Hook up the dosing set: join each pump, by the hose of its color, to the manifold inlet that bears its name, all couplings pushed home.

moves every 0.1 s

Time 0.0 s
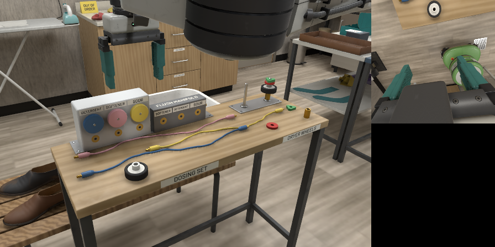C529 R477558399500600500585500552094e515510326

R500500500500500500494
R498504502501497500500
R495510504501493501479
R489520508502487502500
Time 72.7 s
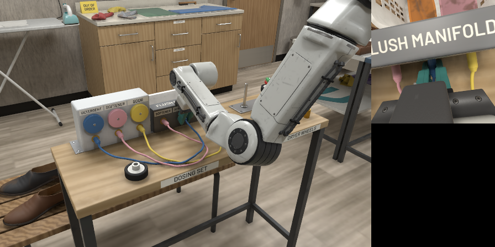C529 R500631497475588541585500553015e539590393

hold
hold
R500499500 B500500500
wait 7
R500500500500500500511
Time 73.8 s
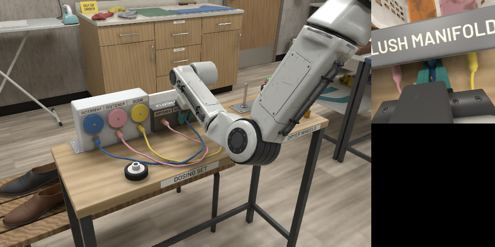C529 R500631497475588540585500553015e539590394

hold
hold
hold
hold
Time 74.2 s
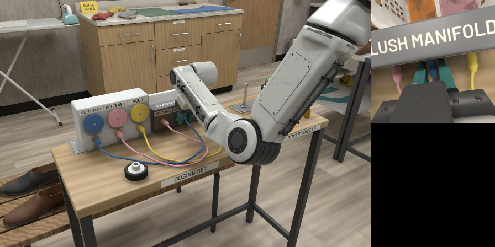C529 R500631497475588540585500553026e539590394

R502497498
R504493495
R506488490
R508483486500500500511
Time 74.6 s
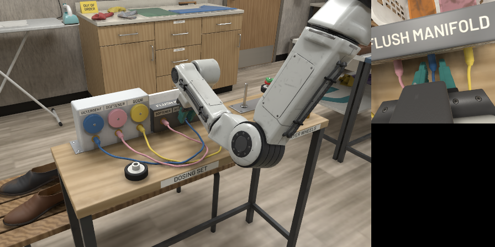C529 R502628494475588540585500553026e541591392

R511477482
R513472479500500500520
R513470478
R513471479500500500525e503500487
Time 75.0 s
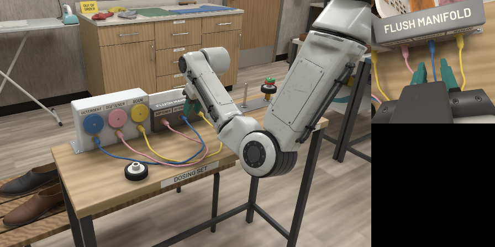C529 R508616485475588541585500553035e546593387

R511476483
R507483487
R504490493
R502496497
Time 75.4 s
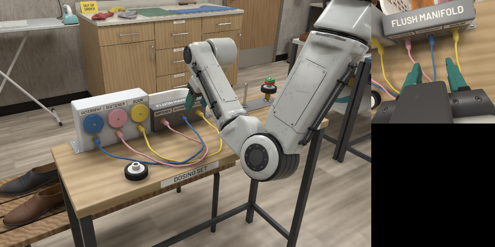C529 R510609481475588541585500553051e546593384

hold
hold
hold
hold
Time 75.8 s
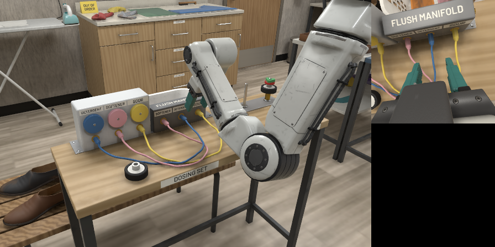C529 R510610481475588540585500553051e546593383

hold
hold
hold
hold
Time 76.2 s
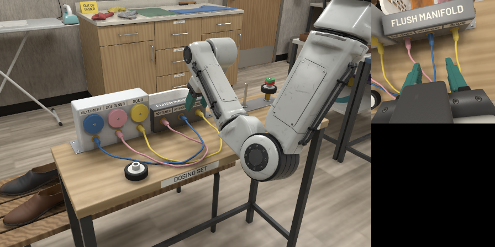C529 R510610481475588540585500553051e546593384

done
